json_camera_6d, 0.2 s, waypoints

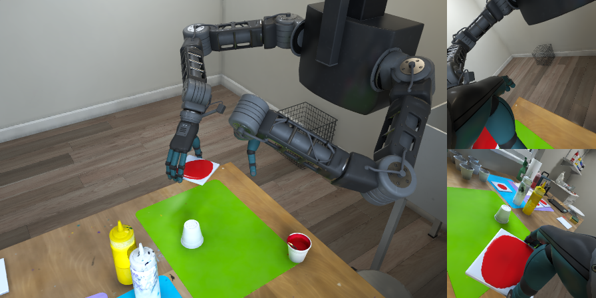R -101 55 1152, 6 85 53, -45 50 -74, 96, tips 16 -12 123, 21 110 122, 3 106 124, -13 107 120. L 75 24 1055, 3 82 57, 2 57 -82, 96, tips 15 37 106, 21 -129 107, 4 -131 108, -13 -131 105. Camera 773, 2 -83 -56
{"right": {"position": [-0.101, 0.055, 1.152], "rotation": [0.893, 0.193, -0.407, -0.447, 0.498, -0.743], "gripper": 0.096, "thumb": [0.016, -0.012, 0.123], "index": [0.021, 0.110, 0.122], "middle": [0.003, 0.106, 0.124], "ring": [-0.013, 0.107, 0.120]}, "left": {"position": [0.075, 0.024, 1.055], "rotation": [0.999, -0.034, 0.001, 0.020, 0.569, -0.822], "gripper": 0.096, "thumb": [0.015, 0.037, 0.106], "index": [0.021, -0.129, 0.107], "middle": [0.004, -0.131, 0.108], "ring": [-0.013, -0.131, 0.105]}}

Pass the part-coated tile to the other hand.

{"right": {"position": [-0.096, 0.058, 1.142], "rotation": [0.937, 0.129, -0.325, -0.343, 0.522, -0.781], "gripper": 0.090, "thumb": [0.015, 0.012, 0.127], "index": [0.021, 0.106, 0.123], "middle": [0.004, 0.096, 0.125], "ring": [-0.013, 0.098, 0.122]}, "left": {"position": [0.049, 0.027, 1.075], "rotation": [0.993, 0.034, -0.110, -0.110, 0.559, -0.822], "gripper": 0.096, "thumb": [0.015, 0.036, 0.106], "index": [0.021, -0.130, 0.107], "middle": [0.004, -0.131, 0.108], "ring": [-0.013, -0.131, 0.105]}}
